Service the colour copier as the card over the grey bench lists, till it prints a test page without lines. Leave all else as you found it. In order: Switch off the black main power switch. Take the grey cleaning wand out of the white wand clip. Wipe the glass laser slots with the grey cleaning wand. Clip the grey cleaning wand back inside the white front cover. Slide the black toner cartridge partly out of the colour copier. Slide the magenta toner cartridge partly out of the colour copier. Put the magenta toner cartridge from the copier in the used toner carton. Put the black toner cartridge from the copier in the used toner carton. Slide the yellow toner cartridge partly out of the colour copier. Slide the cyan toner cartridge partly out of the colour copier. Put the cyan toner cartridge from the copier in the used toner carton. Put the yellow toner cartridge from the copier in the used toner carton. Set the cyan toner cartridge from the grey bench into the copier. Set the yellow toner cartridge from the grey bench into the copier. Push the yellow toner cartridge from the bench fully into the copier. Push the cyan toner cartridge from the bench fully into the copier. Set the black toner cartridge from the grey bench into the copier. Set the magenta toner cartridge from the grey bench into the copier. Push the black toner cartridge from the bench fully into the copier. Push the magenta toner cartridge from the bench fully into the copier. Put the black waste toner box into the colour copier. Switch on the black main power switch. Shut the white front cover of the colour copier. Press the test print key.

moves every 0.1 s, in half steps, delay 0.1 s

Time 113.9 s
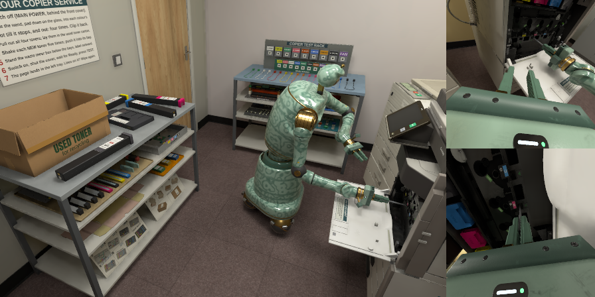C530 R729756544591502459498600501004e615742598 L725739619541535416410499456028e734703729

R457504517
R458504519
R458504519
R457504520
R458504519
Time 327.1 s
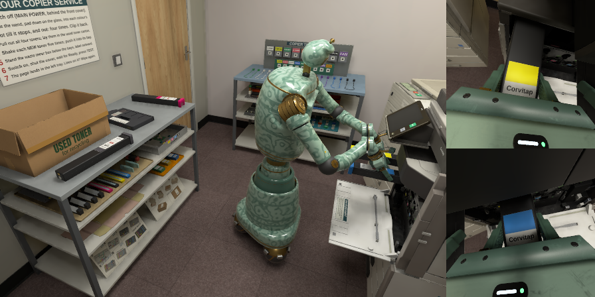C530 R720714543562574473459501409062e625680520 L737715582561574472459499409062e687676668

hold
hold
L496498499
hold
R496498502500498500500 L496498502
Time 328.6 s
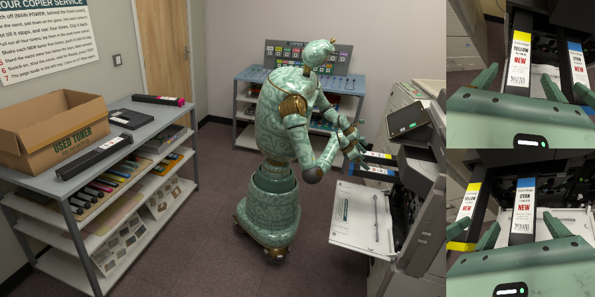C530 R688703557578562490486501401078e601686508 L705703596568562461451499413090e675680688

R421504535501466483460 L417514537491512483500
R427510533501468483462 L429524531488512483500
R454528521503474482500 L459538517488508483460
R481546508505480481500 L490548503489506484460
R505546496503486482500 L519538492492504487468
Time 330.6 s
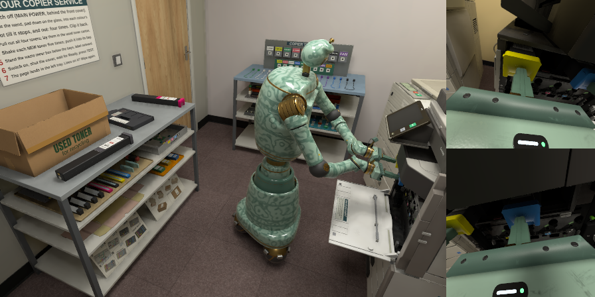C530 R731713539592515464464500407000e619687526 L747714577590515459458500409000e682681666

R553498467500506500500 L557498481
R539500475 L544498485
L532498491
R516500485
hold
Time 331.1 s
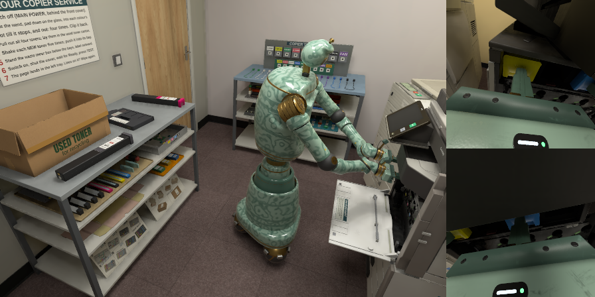C530 R741713535591514461460501408000e628683531 L757714572590515459459500409000e685679658

hold
R490500497 L496500509
R460502510 L467502520e491508531
R427502530 L428502528e481516548
R406494534500498500540 L411494541500500500540
R406488509501494506540 L426484557500504503540
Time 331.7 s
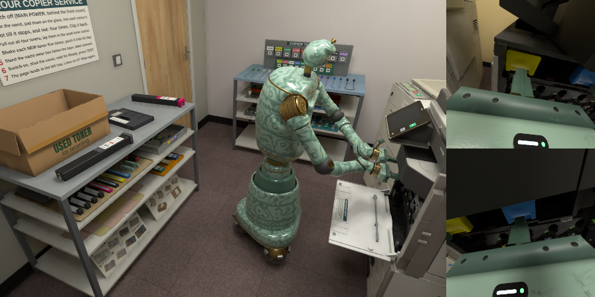C530 R733714537590515460459501409000e620687528 L750714576590515460459500409000e683680664

R411480475503488510540 L451468568502508504540
R418470453506484512540 L469456577504512505540
R422466444505484514540e427462394 L477452583504516508540
R426464442504482515520 L482454587506516512520
R428464440504482515500 L482458589508516513500
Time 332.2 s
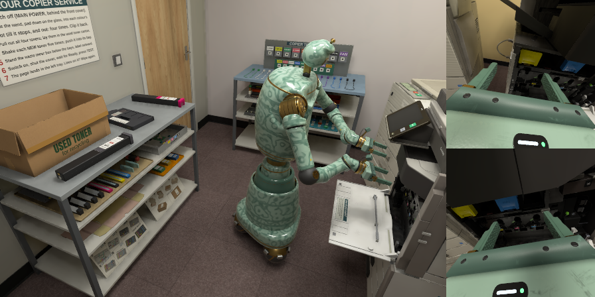C530 R709708531593524471470500405093e598686507 L737706595585521452451499413096e681674691

R425462440505482514500 L479460590509516514500
R424462442502484514500 L477464590511514516500
R423462439502484514500 L474466593512514517500
R424462442502484514500 L473470592512514517500
R421462442502486514500 L471470594512512517500
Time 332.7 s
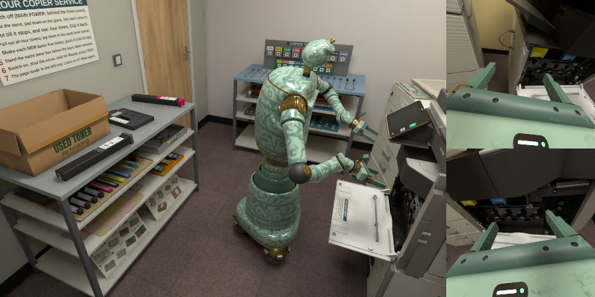C530 R688698515592537487486500401099e578664483 L731696620574537444440499420100e677649717

R418462443502488517500 L470470595512512517500
R420462444501488516500 L471470594514512515500
R420462444502490514500 L471468594515510516500
R417462447502492514500 L470468593514508515500
R414462447501492516500 L469468594513508512500
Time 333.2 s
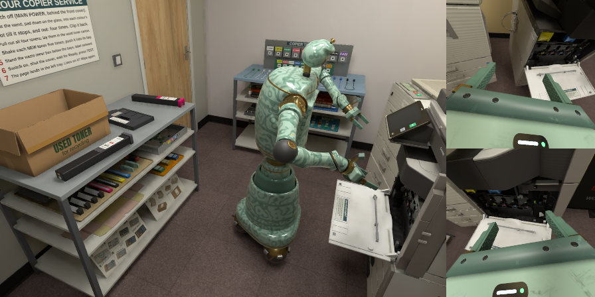C530 R667688500587550499499500400099e558632476 L723688646561555442432499427100e662620732

R414462447501492516500 L470464595513508512500
R413462449501496516500 L470462593513506512500
R412464448499498514500 L471460591512504511500
R412466451499498514500 L471458591510504510500
R409464451499500517500 L471454591510504510500e448420466
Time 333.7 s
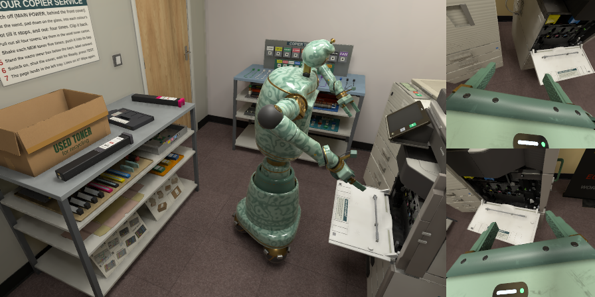C530 R643679487579562504504501400099e543600485 L715679671550568446428499431100e644592731

R407464454499502517500 L473454588508502509500e457430465
R408466455499504514500 L480464565506500505500
R411468455499506514500e495436556 L485474546505500504500
R427474464500504513500 L493486525
R449482474500504510500
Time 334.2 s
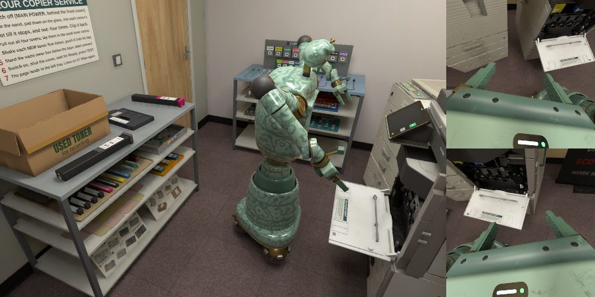C530 R619670474569572502502501400099e538579502 L709669691545574451427499432100e633577724

R475490486 L500500500
hold
R498500499
hold
hold
hold
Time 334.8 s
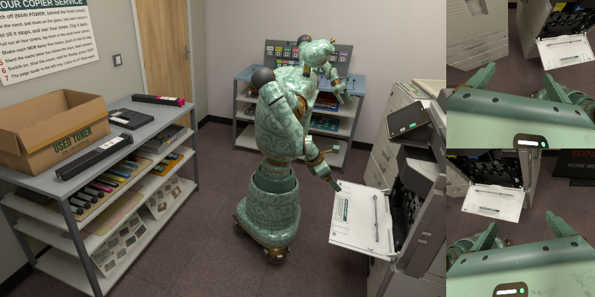C530 R612667471566575501500501400099e538574506 L709668692545575451427499432100e632577724

B499499498
B498497490
B496493480
B494489470
B491486460
B489484451
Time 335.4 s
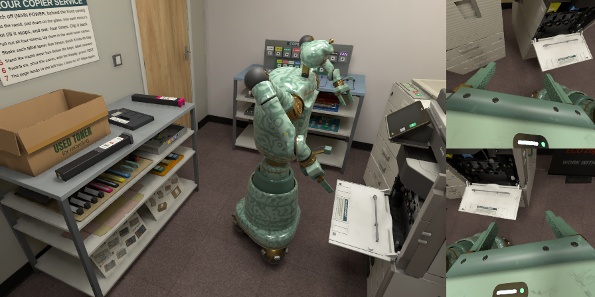C530 R602667468565576497494501400099e530574506 L711669683542575448423499436100e636577719

B487481443
B486479436
B484477431
B483475426
B482474422
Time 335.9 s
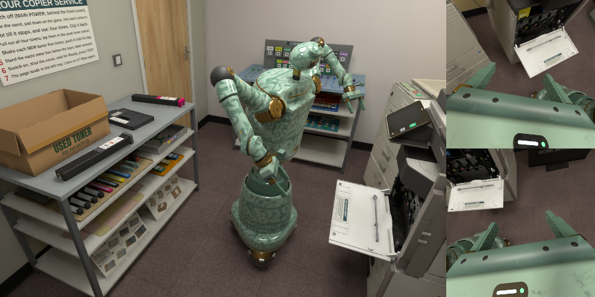C530 R557667462563575482472501404099e496574515 L711669646529575440411499455100e647577699

B482474421
B482474422
B483474423
B484476427
B484477430
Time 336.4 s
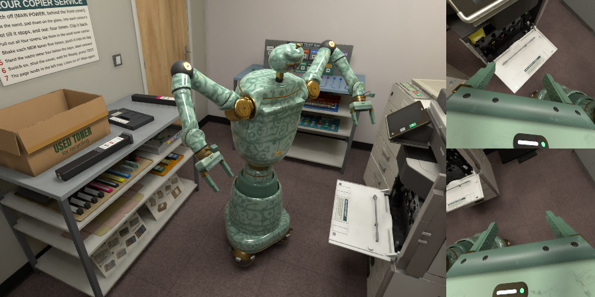C530 R498667469555575465445501416099e455574538 L700668600510575434401499483100e653577669

B485478436
B487480443
B489484451
B491487459
B494490469
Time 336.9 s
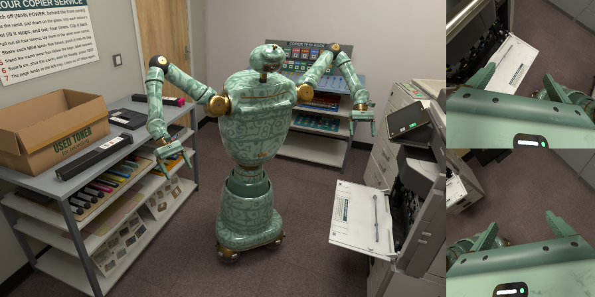C530 R454667486546575453427501431099e429574564 L681668567495575434400499506100e652577645

B496493480
B498496490
B500498494
B502498489
B504495478
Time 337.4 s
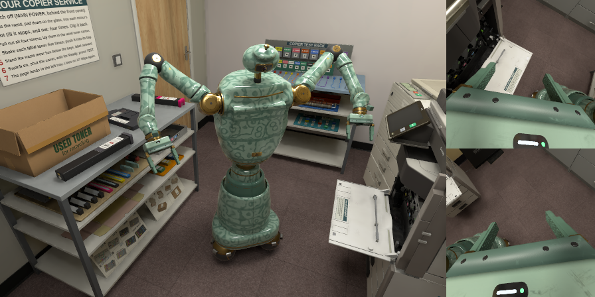C530 R442667494542575449422501437099e422574573 L674668558490575434401499514100e651577637

B506492467
B508490456
B509489448
B510487440
B511485434
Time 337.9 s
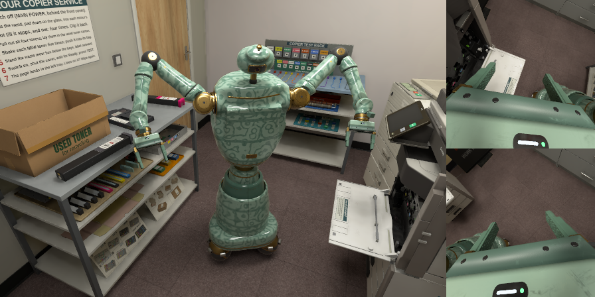C530 R424667503535575444415501448099e416574584 L663668535481575436404499527100e651577617

B512483428
B513482425
B513482422
B513482421
B513482424
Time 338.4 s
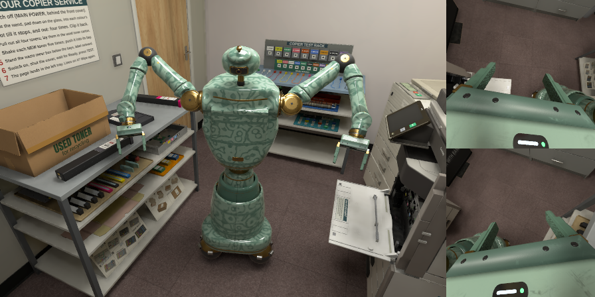C530 R393667529518575437404501473099e407574610 L631669494464575444415499553100e642577577

B512483426
B511484429
B511485436
B510487442
B508489451
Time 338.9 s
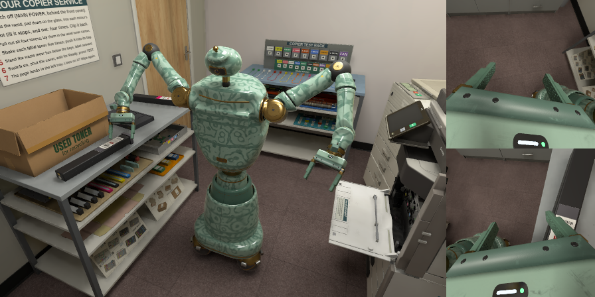C530 R370667563500575434400501501099e405574637 L590668464450575456433499574100e622577541

R502498501 B507491460
B506493470
B504496480
B501498491
hold
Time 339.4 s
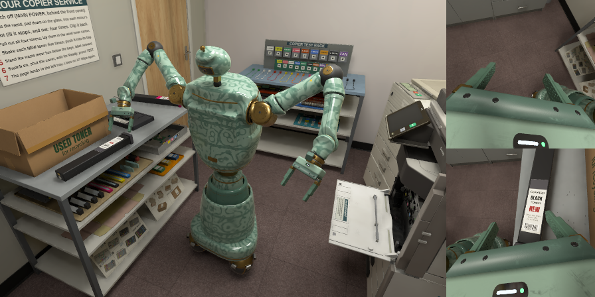C530 R362667582491575435401501515099e407574650 L566668454445575463443499582100e609577525

hold
hold
hold
hold
hold
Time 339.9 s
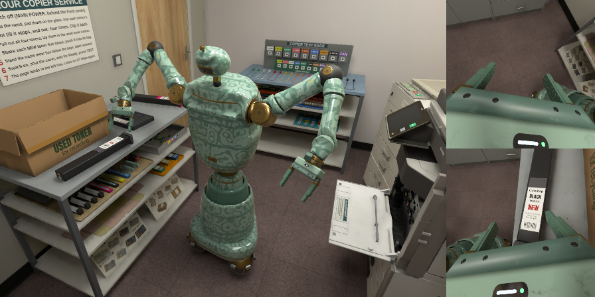C530 R362667583491575435401501515099e407574651 L565668454445575463444499583100e609577525

R485498484500508500500
R466498462500516500500
R453496447500522500500
R446496442500528500500
R444496438500530500500
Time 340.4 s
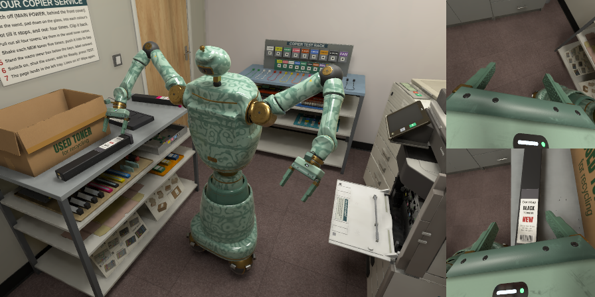C530 R354667574483576437404501528099e402574646 L565668454445575463444499583100e609577525

R443494439499528502500
R455494451499522502500
R470496467500516500500
R485498484
R495498494499502502500
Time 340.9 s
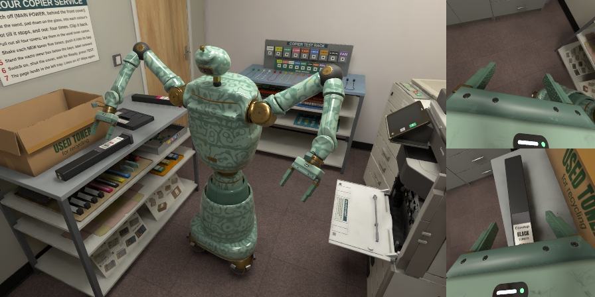C530 R343666561471576442411501546099e393573633 L565668454445575463444499583100e608577525

hold
hold
hold
R500524493500502500500
R498550483500504500500
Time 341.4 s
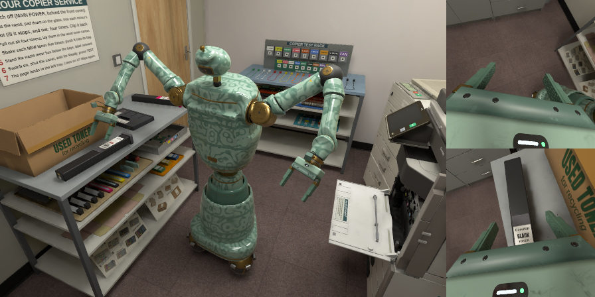C530 R342667561470576442412501547099e392573632 L565668454444575463444499583100e609577525

R496564479500504500500
R496568482
R497564488500502500500
R496554492
R498538493
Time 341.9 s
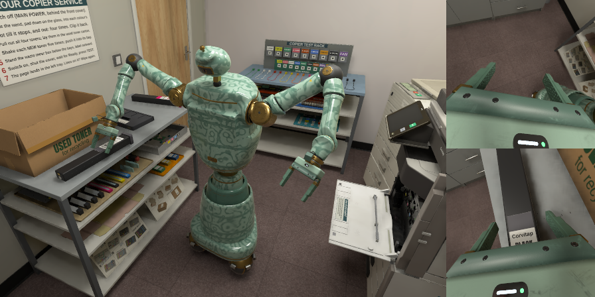C530 R341684556468576443413501549099e381587631 L565668454445575463444499583100e608577525

R498526496
hold
R500502500
hold
R500500500500500500460
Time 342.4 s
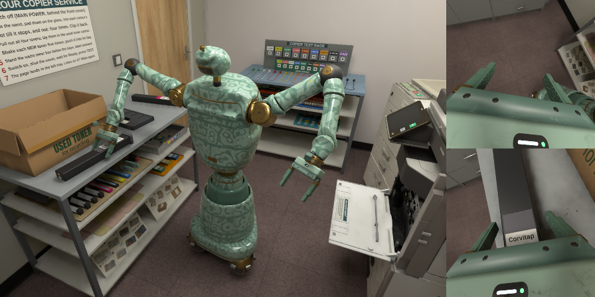C530 R341689555468576443413501549099e378593631 L565668454445575463444499583100e609577525

R502500501500500500460
R502498501500500500460
R502498501500500500490
R502498501500500500490
R502498501500500500490
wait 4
R500482500
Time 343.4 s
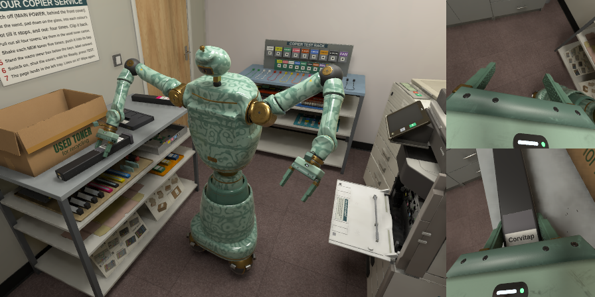C530 R341689555468576443413501549062e378594631 L565668454445575463444499583100e609577525

R500462500
R498428499
R506404505498498503500
R522414527498490503500
R542444554499482502500
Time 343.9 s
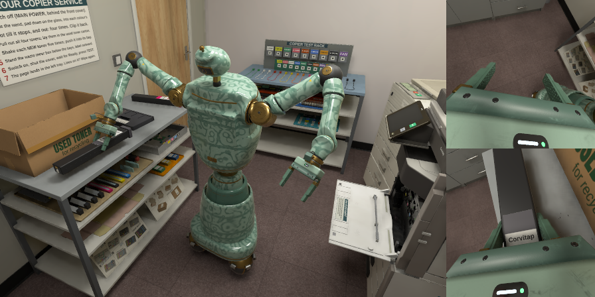C530 R341677556469576443413501549062e384581629 L565668454445575463444499583100e608577525

R553472576497476500500
R561484584497472500500e562498577
R565490587499472502500e564498568
R563490583499474502500e563496556
R552492567498480499500e551498539
